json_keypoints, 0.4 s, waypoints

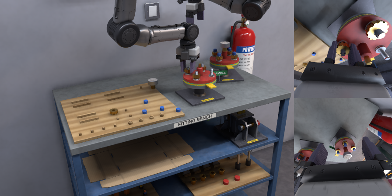R 417 -242 292, 10 -13 -99, 43 -89 16, 94. L 182 -41 133, 0 0 -100, -78 -62 0, 32. Base. Camera -942 685 609, 83 -37 -42, -44 -90 -6
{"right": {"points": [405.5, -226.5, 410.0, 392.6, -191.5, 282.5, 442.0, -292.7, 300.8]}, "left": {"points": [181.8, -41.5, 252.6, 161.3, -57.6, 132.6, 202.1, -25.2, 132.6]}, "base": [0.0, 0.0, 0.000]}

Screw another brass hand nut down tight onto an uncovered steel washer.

{"right": {"points": [405.1, -227.1, 410.0, 392.2, -192.1, 282.5, 441.5, -293.2, 300.7]}, "left": {"points": [181.6, -43.1, 252.7, 161.9, -39.4, 132.7, 201.3, -46.4, 132.7]}, "base": [0.0, -0.1, 0.000]}
